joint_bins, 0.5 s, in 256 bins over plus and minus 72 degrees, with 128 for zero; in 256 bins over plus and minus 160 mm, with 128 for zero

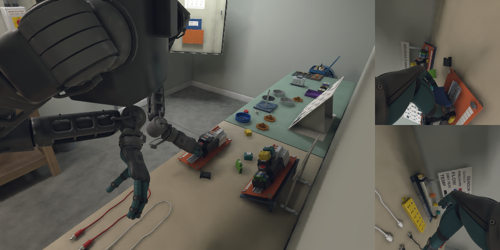R joints -60 12 -50 132 -85 -105 52, 34 -193 213, -34 -61 -72, 89 -45 -4, 96, tips 15 -12 123, 21 106 124, 4 106 125, -13 107 122. L joints -41 44 -51 115 -73 -71 56, 138 258 64, 31 64 -70, -90 44 0, 30, tips 15 -16 124, 14 -77 125, 7 -45 62, -10 -43 55. Torso joints 598. Base. Camera 284 -536 687, -19 84 -51, 97 24 2

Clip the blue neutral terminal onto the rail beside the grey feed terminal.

128 128 128 128 128 128 128 255 128 128 128 128 128 128 128 128 128 128 128 128 129 127 130 129 136 129 120 40 128 128 128 128 128 128 128 128 128 128 128 128 128 128 128 128
